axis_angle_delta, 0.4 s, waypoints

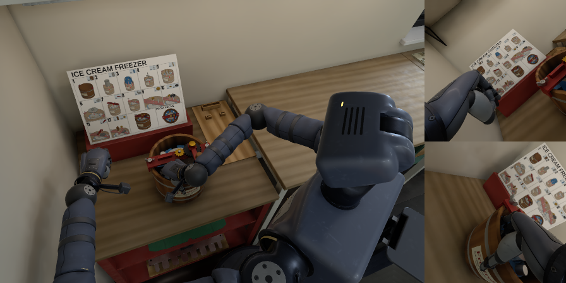R 511 56 149, 8 -10 -99, 100 1 8, 65, tips 15 -11 123, 16 95 126, 6 44 74, -10 40 66, -21 39 60. L 652 198 296, 35 -35 -87, -62 60 -50, 0, tips 21 -44 80, 18 -48 124, 6 -44 74, -10 -40 67, -22 -39 60. Base. Camera 101 396 1063, 36 -51 -78, -76 -64 6

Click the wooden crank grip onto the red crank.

right position: 0.0 0.0 0.0; rotation: -0.13 0.99 0.08 0.8; gripper: 6.2; thumb: 0.0 0.0 0.0; index: 0.0 -0.6 0.1; middle: 0.0 0.0 0.0; ring: 0.0 0.0 -0.1; little: 0.0 0.0 0.0
left position: 0.0 0.0 0.0; thumb: 0.1 -0.1 0.0; index: 0.0 -0.1 0.0; middle: 0.0 0.0 0.1; ring: 0.0 0.0 0.0; little: -0.1 0.0 0.1
base: 0.0 0.0 0.0
